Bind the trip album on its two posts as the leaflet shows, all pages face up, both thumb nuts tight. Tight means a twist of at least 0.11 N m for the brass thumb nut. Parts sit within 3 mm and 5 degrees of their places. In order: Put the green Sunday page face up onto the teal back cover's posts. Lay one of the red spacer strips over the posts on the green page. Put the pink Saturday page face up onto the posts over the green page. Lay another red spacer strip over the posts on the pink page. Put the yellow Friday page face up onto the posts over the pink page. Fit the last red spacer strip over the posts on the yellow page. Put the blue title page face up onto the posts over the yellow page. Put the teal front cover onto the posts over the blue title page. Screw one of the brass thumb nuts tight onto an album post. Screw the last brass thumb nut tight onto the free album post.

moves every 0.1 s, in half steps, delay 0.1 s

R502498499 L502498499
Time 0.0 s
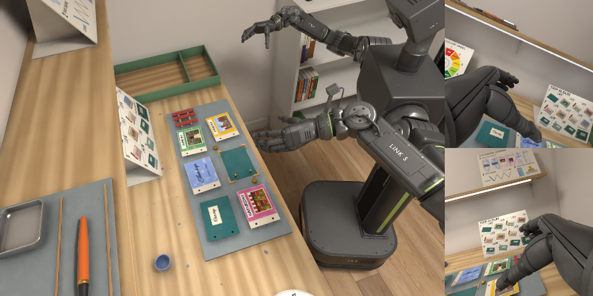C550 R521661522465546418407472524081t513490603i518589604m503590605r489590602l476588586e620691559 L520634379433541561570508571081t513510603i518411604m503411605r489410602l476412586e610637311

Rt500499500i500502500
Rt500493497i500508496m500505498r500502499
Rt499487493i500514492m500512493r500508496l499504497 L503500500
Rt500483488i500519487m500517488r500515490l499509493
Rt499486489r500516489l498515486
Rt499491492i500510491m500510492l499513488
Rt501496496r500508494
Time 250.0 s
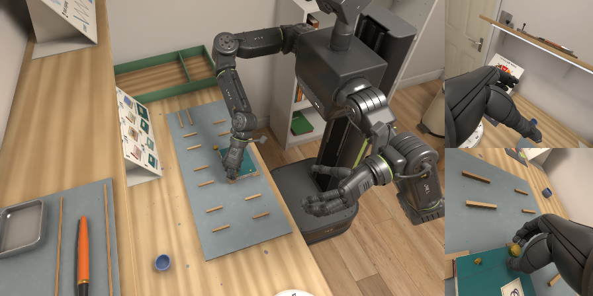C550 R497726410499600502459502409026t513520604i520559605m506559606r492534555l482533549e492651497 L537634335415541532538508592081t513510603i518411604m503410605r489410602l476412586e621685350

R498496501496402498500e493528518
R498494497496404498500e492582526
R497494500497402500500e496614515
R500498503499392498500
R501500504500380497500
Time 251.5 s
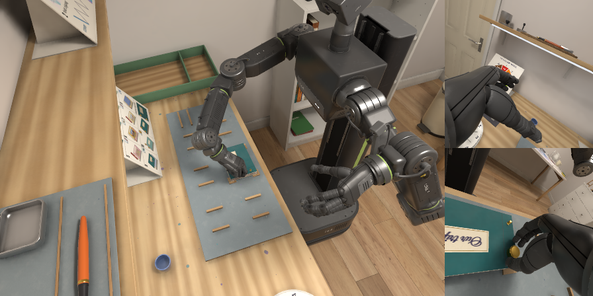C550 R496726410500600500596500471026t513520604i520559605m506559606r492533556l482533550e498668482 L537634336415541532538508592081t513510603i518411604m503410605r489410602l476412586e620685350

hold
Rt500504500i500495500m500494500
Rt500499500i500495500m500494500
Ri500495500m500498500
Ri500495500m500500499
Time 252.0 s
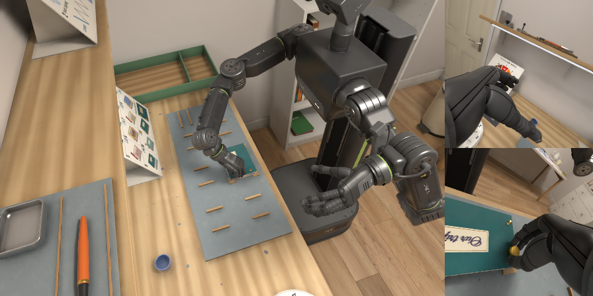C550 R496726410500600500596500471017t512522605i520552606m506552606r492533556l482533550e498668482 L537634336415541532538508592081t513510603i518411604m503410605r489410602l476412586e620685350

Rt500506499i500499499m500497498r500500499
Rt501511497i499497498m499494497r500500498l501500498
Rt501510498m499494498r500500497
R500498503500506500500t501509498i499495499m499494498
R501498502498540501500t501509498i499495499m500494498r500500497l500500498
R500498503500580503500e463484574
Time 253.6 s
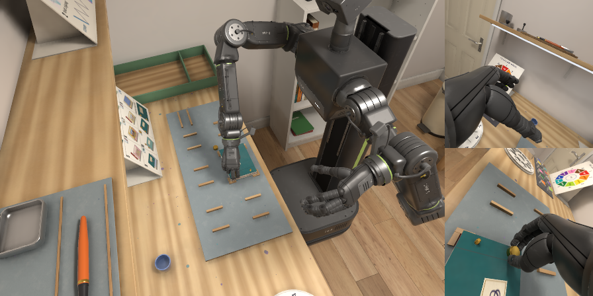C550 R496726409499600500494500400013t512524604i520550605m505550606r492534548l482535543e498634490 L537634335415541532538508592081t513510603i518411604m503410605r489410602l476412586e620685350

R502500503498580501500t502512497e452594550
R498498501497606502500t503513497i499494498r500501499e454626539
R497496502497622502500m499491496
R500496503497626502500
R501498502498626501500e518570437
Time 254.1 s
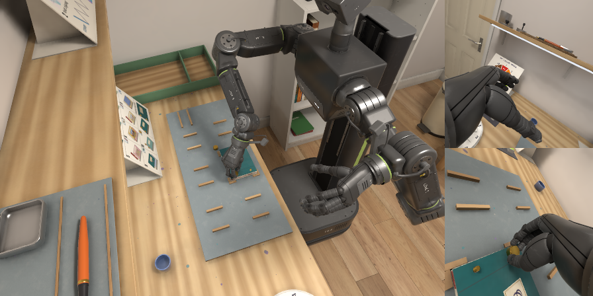C550 R496726410500600501433500426013t513525604i521550605m505550606r491536547l482535543e493647494 L537634336415541532538508592081t513510603i518411604m503410605r489410602l476412586e620685350

R504498502498626501500e534534418
R504500505500626500500e560476392
R504498505501610502500e573438390
R502496503501572502500
R502496503501536502500e532474462
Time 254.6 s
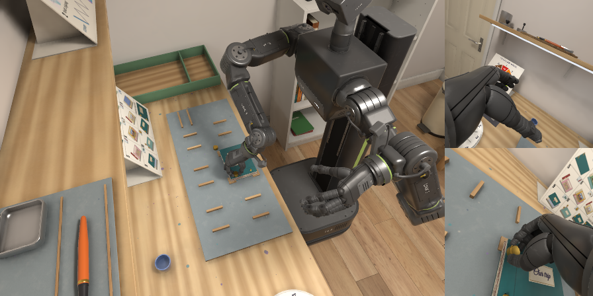C550 R496726410500600500400500498013t513525604i520550605m504550605r491536547l482535543e501649477 L537634336415541532538508592081t513510603i518411604m503410605r489410602l476412586e620685350

hold
Rt500511497i498495499r500501500
Rt500508498i499496499m501494498
Rt500507498i499496499m500495498
Rt500503499i500498499m500498499
Rt501500500i500500499m499500500r500499500
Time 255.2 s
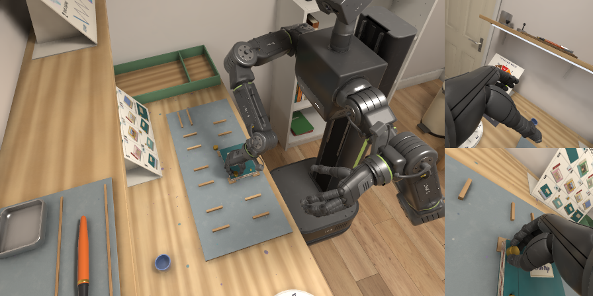C550 R496726410500600500401500514014t513524605i520551605m505551606r492536547l482535543e505646472 L537634335415541532538508592081t513510603i518411604m503410605r489410602l476412586e620685350

Rt500499500i500501500m500501500
Rt500498500i500502500m500501500
Rt500498500i500502500m500502499
Rt500496500i500505500m500505499
Ri500506500m500508499r500500503l500500502
Rt500498500m501506500r500499503l500498504
Rm501503500r500499506l501497504
R501498502498498501500i499501500l500498504
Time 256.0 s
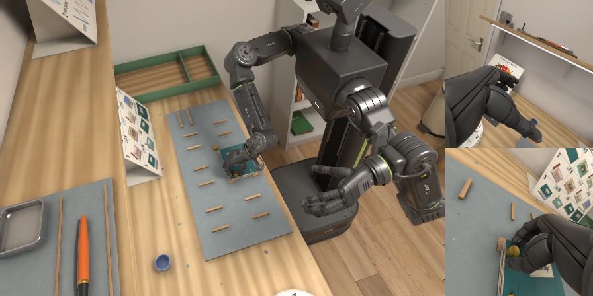C550 R496726410500600500401500514026t513520605i521558605m505559605r492535549l482535545e505646472 L537634335415541532538508592081t513510603i518411604m503410605r489410602l476412586e620685350

R502498503500486500500r500499504l500499503
R502498503500470500500r500500502l500500502e482508523
R502500503502436499500r500500502e458528555
R502500503500402500500e439550589
R500500503500378500500e438544605
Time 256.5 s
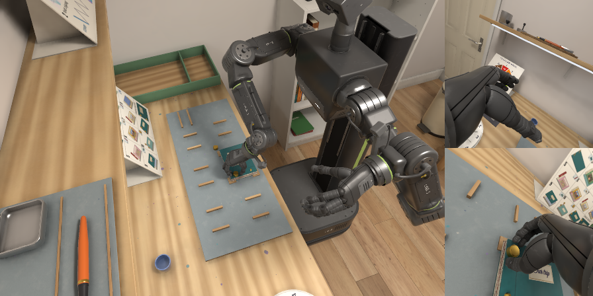C550 R497726410500600501400500497027t513519605i520559605m505560605r492534555l482532549e502647476 L538634335415541532538508592081t513510603i518411604m503410605r489410602l476412586e620685350

R500498503498368501500
R501498502499366498500
R502498503499364498500
R502498503499374498500e484490556
R501498504499388498500
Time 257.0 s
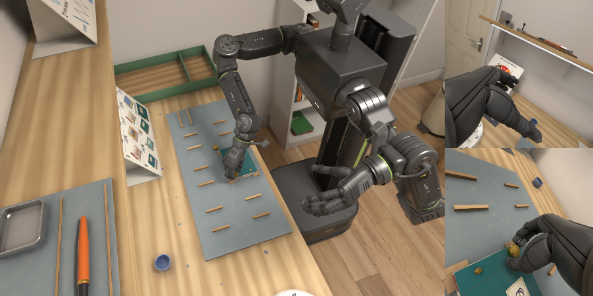C550 R497726410500600502444502417027t513519605i520559605m505560605r492534555l482533550e492651496 L537634336415541532538508592081t513510603i518411604m503410605r489410602l476412586e620685350

R498496501497400500500e495508516
R496494498497404500500e492556523
R499496498496402498500e493608518
R500498503498396497500
R501498504499384496500
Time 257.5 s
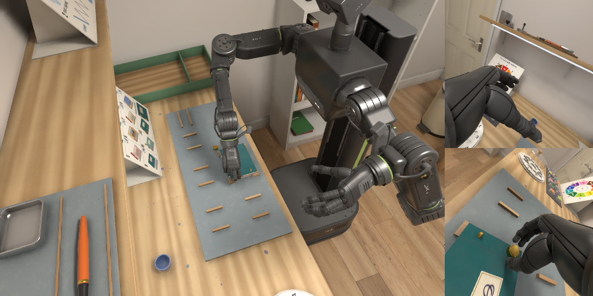C550 R496726410498600502512502401027t513519605i520559605m505560605r492534555l482533550e490657502 L538634335415541532538508592081t513510603i518411604m503410605r489410602l476412586e620685350

R502498503500374497500e529560424
R506498501499366498500
R506498501499376498500e549498380
R506498501499416498500
R501496502
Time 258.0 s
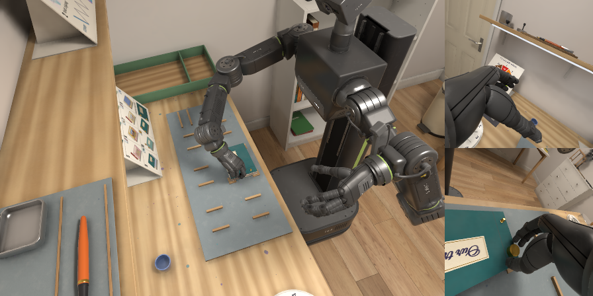C550 R496726410499600500585501447027t513519605i520559605m505560605r492534556l482533550e496671488 L537634335415541532538508592081t513510603i518411604m503410605r489410602l476412586e620685350

hold
hold
hold
Rt500502500i500499500m500499500
Rt500505500i500495500m500495500
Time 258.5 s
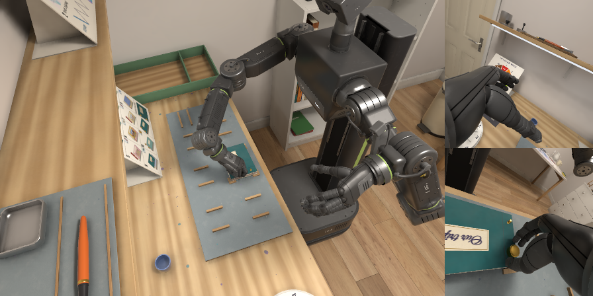C550 R496726410500600500596500471027t513519605i520559605m505560605r492534556l482533550e498669482 L537634336415541532538508592081t513510603i518411604m503410605r489410602l476412586e620685350

R501498502500500500500t500505500
Rt500505500i500495500m500495500
Rt500504500i500495500m500495500
Rt499500500i500495500m500495500
Ri500499500m500495500
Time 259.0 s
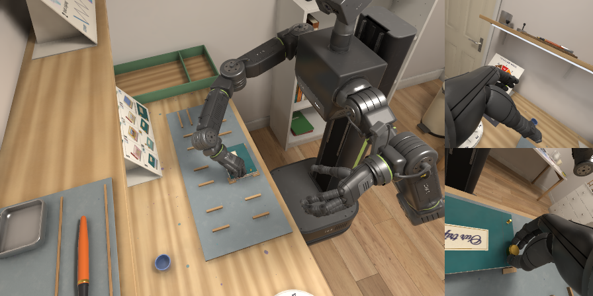C550 R496726410500600500596500471017t513524605i520553606m505553605r492534556l482533550e498669482 L537634336415541532538508592081t513510603i518411604m503410605r489410602l476412586e620685350

Rt500504499i500498499m500499499
Rt501511497i499496498m500498498r500500499
Rt502515496i499493498m499496498r500500497l501500498
hold
R502498503500530500500m500495498e484490529
R502500503500570500500m500495498r500500498l501500498
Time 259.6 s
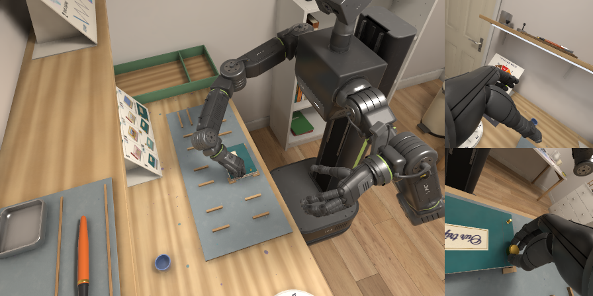C550 R496726410500600500596500471013t512526604i520552606m505551605r492534553l482533548e499669482 L537634336415541532538508592081t513510603i518411604m503410605r489410602l476412586e620685350

R502500503500604500500i499493498r500500498
R502498503497618500500t502514496i499492498r500500498l500500498e461458593
R502498503497622500500m500495498r500500498l500500498
R502498503497618500500r500500498
R504498502496604498500i498492497r500500498l500501498e507378500
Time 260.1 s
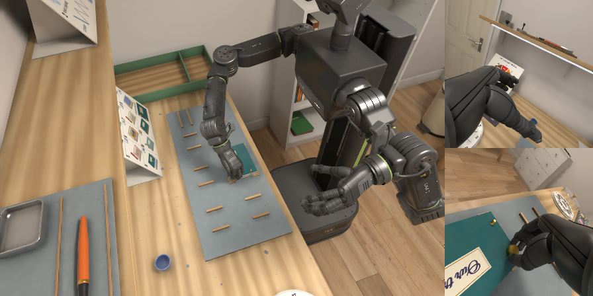C550 R496726410498600502556502417013t512526604i521552606m505551605r492534551l483533546e491661498 L537634336415541532538508592081t513510603i518411604m503410605r489410602l476412586e620685350

R504498502494578499500
R504498502497558500500
R502498503497548500500t505515495i499494498r500501499l500501499e557390426
R502498503500544500500
R504498505500544500500e518474477
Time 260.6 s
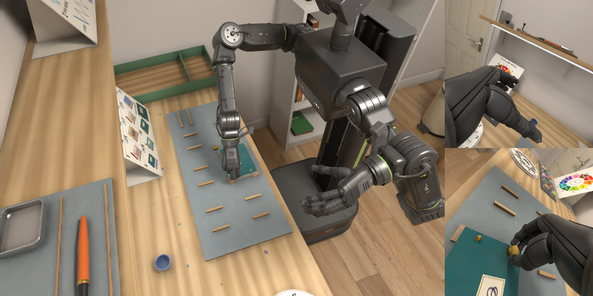C550 R496726410499600500499500400013t511525605i520551605m505551605r492534549l482534544e496636492 L537634336415541532538508592081t513510603i518411604m503410605r489410602l476412586e620685350

R506500501502564499500e469554532
R503500500498592501500t505514496i498492498r499501499l500501500e448616550
R501498502497614502500e462622525
R498496501497626502500
R500496500497628502500t507513496i498491497m499493497r500501499e511568450
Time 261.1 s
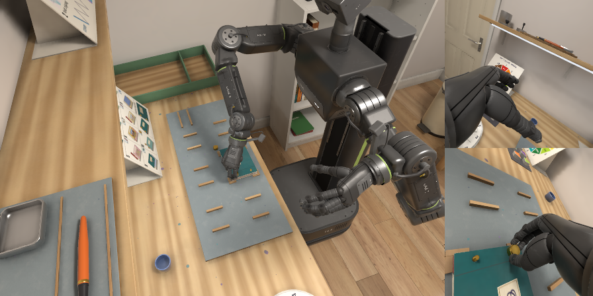C550 R497726410500600501449501414013t511527604i520552606m505552605r491535547l482535543e493645494 L537634336415541532538508592081t513510603i518411604m503410605r489410602l476412586e620685350

R500498500500628503500
R501500502500626503500e547506404
R501498502501624502500e571454387
R501496502500594503500e567446405
Ri499493498m500495498
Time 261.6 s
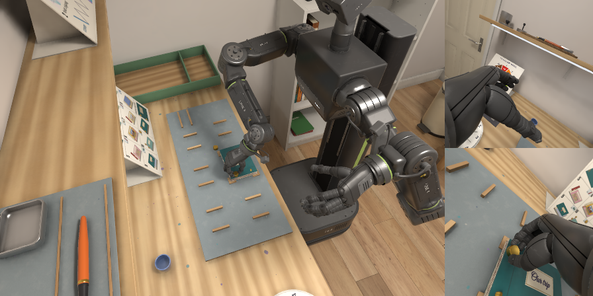C550 R496726410501600500401501490013t511525604i520551605m505551605r492536547l482535543e500650479 L537634336415541532538508592081t513510603i518411604m503410605r489410602l476412586e620685350

R501496504501520502500
Ri499495498m500492497
hold
hold
Rt502508498i499496499m500495498
